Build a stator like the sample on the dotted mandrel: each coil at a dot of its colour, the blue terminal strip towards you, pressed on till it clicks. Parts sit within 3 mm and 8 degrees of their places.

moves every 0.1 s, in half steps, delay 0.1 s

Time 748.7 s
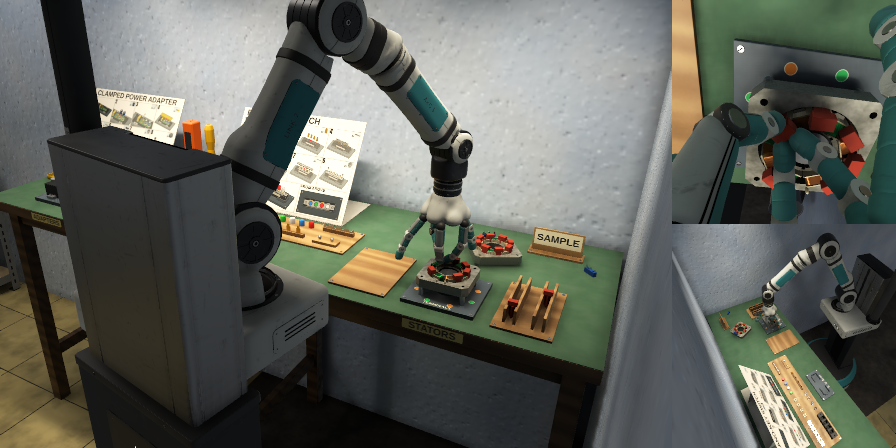C524 R560642529500600500527500404009t500487646i589471645m507510646r493510646l411471645e498516480

Rm501501500r499501500
Rt500500499
Rt500497499i502499499m502502499r498502499l498499499
Rm502502499r498502499
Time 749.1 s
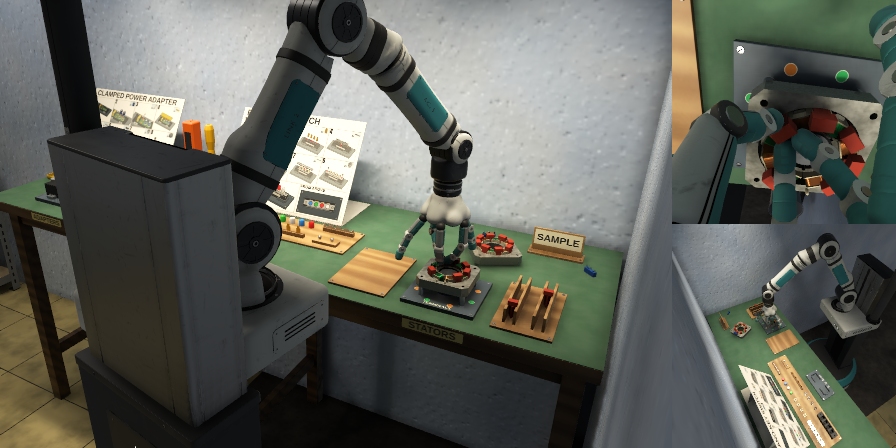C524 R560642529500600500527500404013t500485646i589471645m508512646r492512646l411471645e498516480

hold
Ri509497495m501502501r499501501l491497495
Rt500499501i512496493m501501501r499501501l487496492
Ri517494489m501501501l483495489
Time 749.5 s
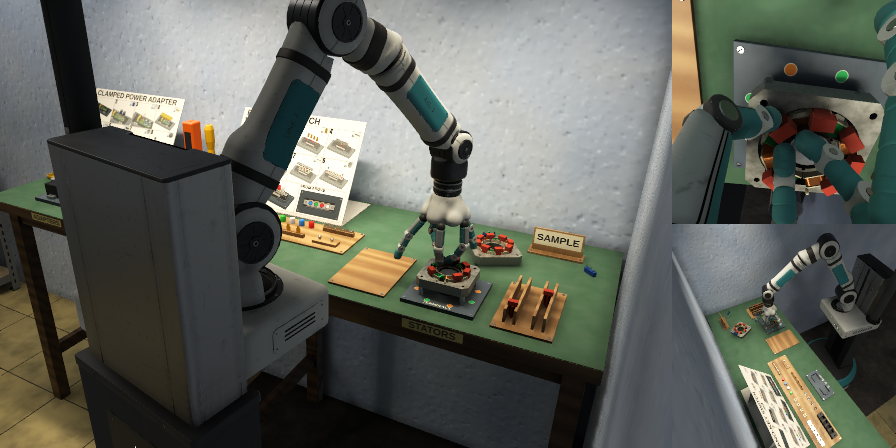C524 R560642529500600500527500404018t500483646i594470642m510514646r490514646l406469643e498516480

Ri513496491l487496491
Ri511497492l490497492
Ri506498495l494498495
R499496498
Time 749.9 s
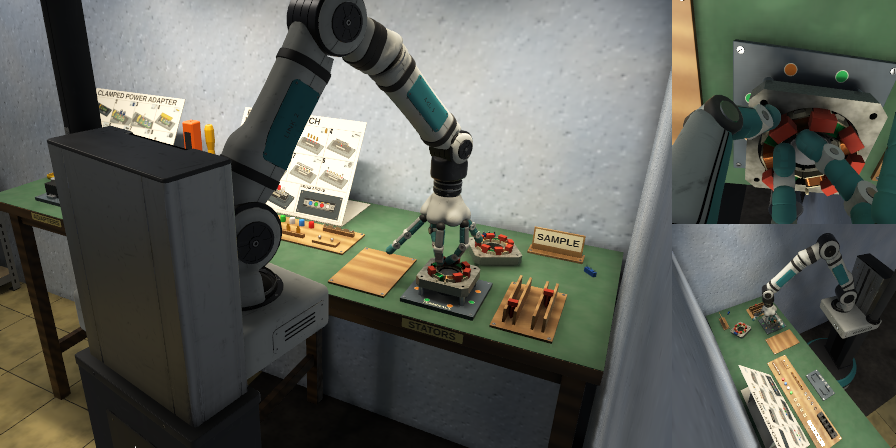C524 R560642529500600500527500404020t500482647i610464631m510515646r490514646l390464632e498516480

R499480498i501499499l496499496
R501464497t500499500m501501500r499501500l498499498
R503464497500502500500i501500499l498499498
R512476492500506500500
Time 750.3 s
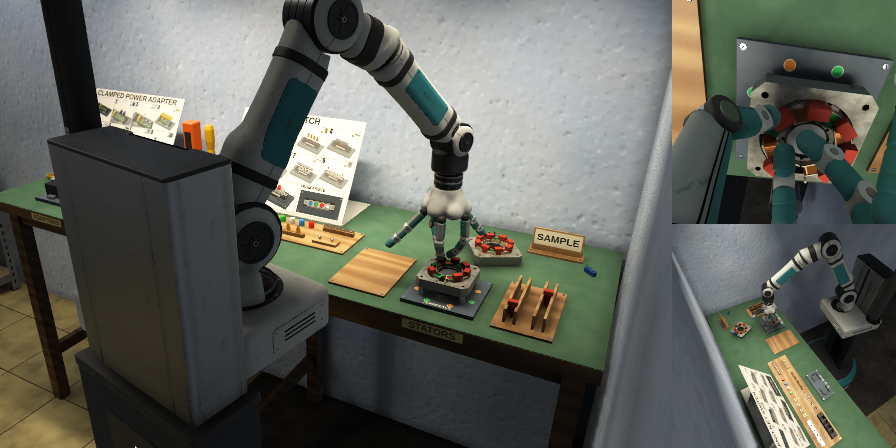C524 R561637529500600500527500404020t500482647i613463629m511515646r489515646l389464631e496514478

R537490479501516502500
R562500466501526502500i502499498
R580506457500532500500i502499498
R589510452500536500500i504499497
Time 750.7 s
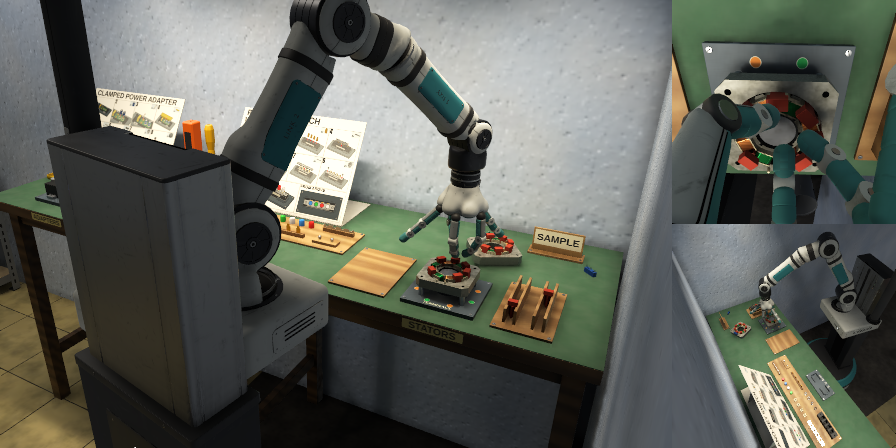C524 R570636524500600500513500401022t500481647i611464631m511515646r489515646l387463629e499515477

R593510450499540498500i502499498
R593510450499540498500
R593510451501538497500
R593510450501538497500
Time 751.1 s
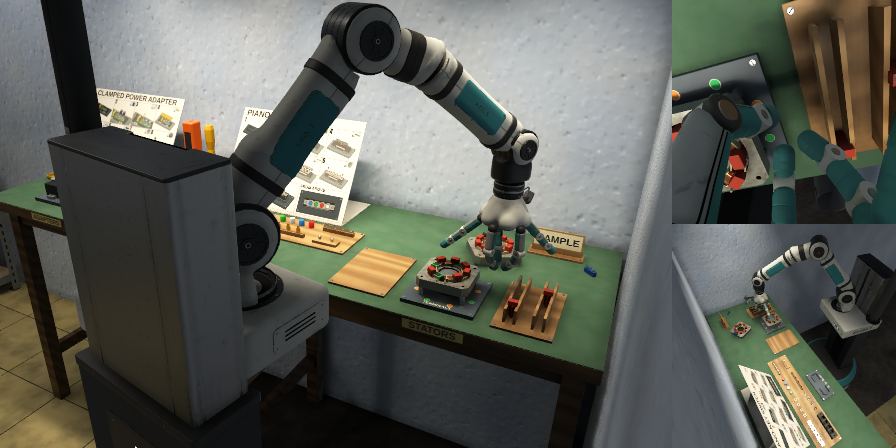C524 R590638514500600500484500401022t500481647i613463629m511515646r489515646l387463629e511522476

R587510452500538500500
R580510457500534500500
R559508469499526498500
R534508482499516498500
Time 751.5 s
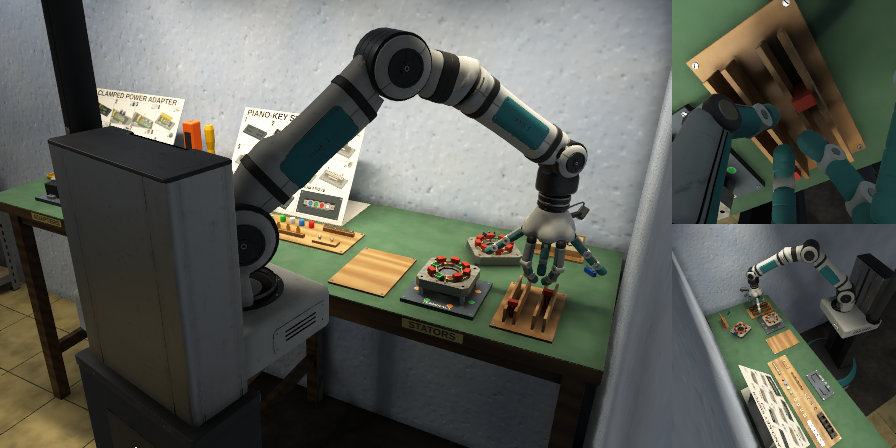C524 R609641505499600501458500409022t500481647i613463629m511515646r489515646l387463629e522531473

R514504491
hold
hold
hold
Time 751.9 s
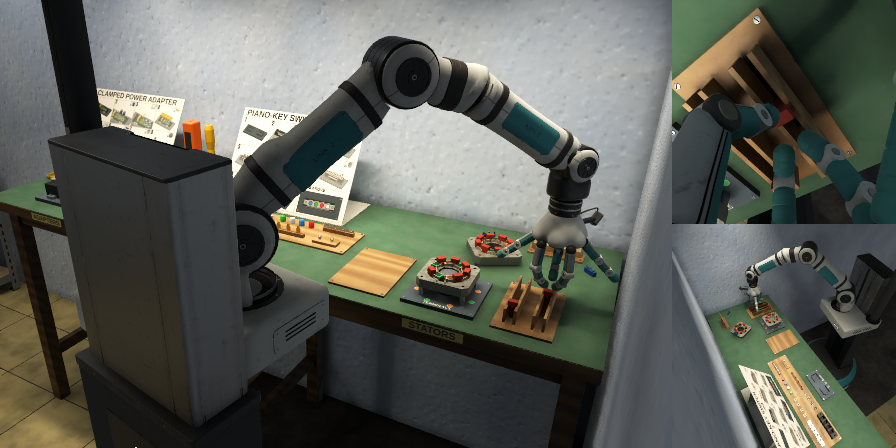C524 R612642503500600500454500411022t500481647i613463629m511515646r489515646l387463629e526534473

hold
hold
R498496501
R496496501
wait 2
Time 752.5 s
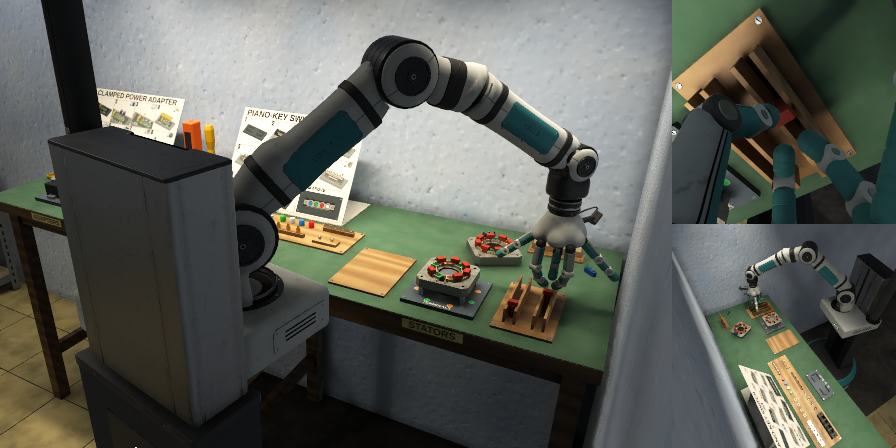C524 R612642503500600500454500411022t500481647i613463629m511515646r489515646l387463629e525534473

hold
R497512499500502500500
R499526496500504500500
R499530496
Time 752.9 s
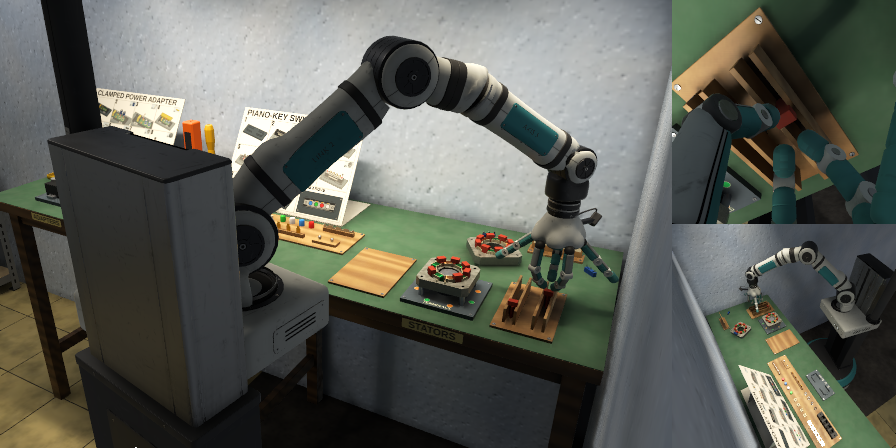C524 R612644503500600500453500412022t500481647i613463629m511515646r489515646l387463629e526534473

R497524499
hold
R497502499
Rt500502500m500500501r500500501
